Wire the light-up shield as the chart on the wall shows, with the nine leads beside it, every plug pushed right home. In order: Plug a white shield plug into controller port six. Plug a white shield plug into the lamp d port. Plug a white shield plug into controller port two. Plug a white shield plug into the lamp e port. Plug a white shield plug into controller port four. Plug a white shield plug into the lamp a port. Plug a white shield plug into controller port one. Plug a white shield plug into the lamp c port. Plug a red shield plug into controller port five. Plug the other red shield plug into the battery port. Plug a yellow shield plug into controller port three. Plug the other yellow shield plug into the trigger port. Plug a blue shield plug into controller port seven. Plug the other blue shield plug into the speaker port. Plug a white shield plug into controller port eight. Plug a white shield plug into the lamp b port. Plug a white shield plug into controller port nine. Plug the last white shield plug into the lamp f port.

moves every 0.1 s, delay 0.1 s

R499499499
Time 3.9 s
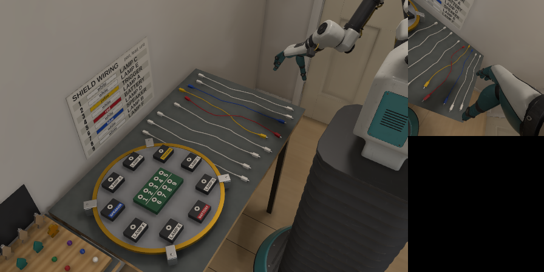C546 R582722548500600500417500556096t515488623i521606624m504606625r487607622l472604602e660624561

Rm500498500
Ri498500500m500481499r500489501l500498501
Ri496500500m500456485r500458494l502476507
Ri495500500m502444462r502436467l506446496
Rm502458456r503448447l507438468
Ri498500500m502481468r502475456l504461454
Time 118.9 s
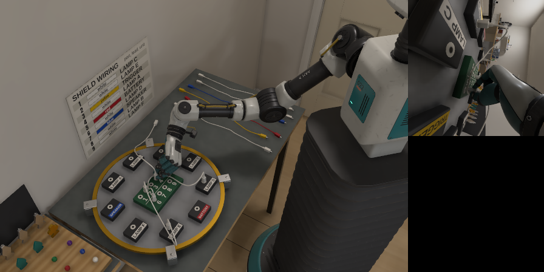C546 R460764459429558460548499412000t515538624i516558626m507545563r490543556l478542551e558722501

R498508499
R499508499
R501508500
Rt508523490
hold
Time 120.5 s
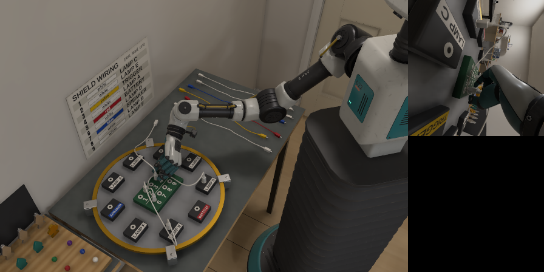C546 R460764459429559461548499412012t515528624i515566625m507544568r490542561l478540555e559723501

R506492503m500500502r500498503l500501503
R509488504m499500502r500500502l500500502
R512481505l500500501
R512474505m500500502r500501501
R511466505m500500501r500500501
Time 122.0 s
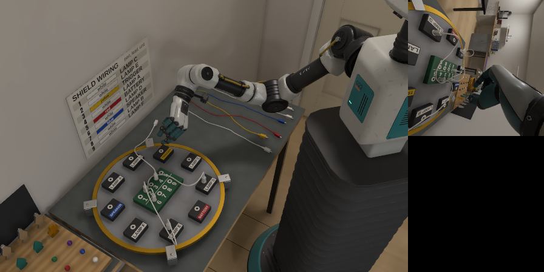C546 R466729471428563471536498407011t515529624i515565625m506544574r490540566l479539559e564724516

R504513545501521495500t500499500
R505512545501521495500
R505512545500521495500
R506512546500521495500
R506512547500521495500i500501500
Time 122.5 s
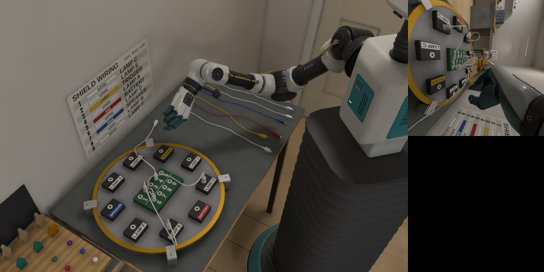C546 R468735493428569495503496400012t515528624i515565625m506544574r490540566l479539559e574724531

R506512547501522496500
R506513548501522496500
R507513548500522496500
R507513549500521496500
R507514550500521496500
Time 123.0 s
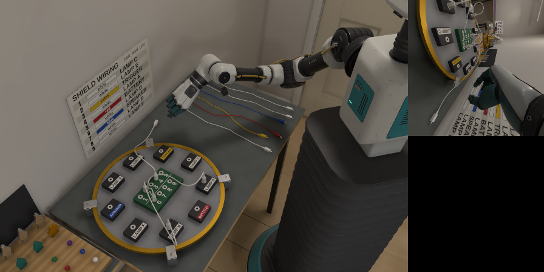C546 R471742517436574519469497405012t515528624i515566625m506544574r490540566l479539559e584720544

R507514551501521496500t500499500
R508514551500522497500
R509513550500522497500
R510513550500521497500
R510513551500521497500
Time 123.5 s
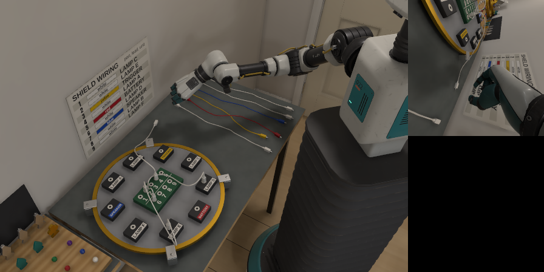C546 R475749542451578538438499421013t515527624i515566625m506544574r490540566l479539559e591714553

R511513551500521497500
R511513552500522498500
R512513551500522498500
R512512552500522498500
R514512552500521498500
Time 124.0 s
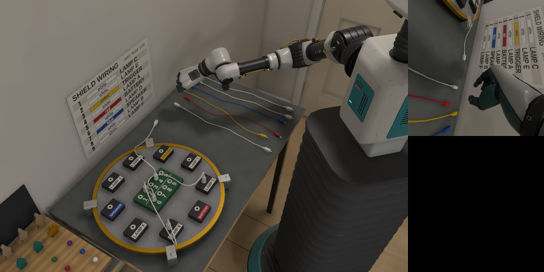C546 R480756567470580551415502447013t515527624i515566625m506544574r490540566l479539559e594709559

R514511553500521499500
R516510553500522500500
R516509552500522500500
R518509552501522500500
R519508551501521500500
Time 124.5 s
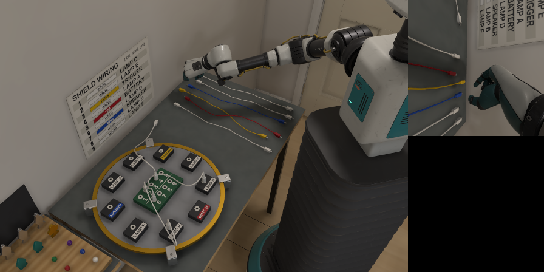C546 R488762592490582557402503479013t515527624i515566625m506544574r490540566l479539559e594706561

R521508550501521501500
R522506547500520501500
R521506540500518501500
R518503532501515501500
R514502521501511500500
